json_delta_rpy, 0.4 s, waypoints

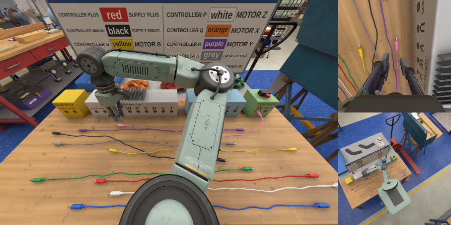R 583 227 94, 0 1 -100, 99 -14 -1, 28. Base. Head 0 46. Camera 237 0 477, 69 0 -72, 0 -100 0

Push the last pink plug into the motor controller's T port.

{"arm": {"position": {"x": -0.5, "y": 17.9, "z": -12.4}, "rotation": {"roll": 0.0, "pitch": -0.4, "yaw": 2.8}}, "base": {"forward": 0.1, "left": -0.1, "turn_left": 0.0}, "head": {"pan": 0.2, "tilt": -0.1}}
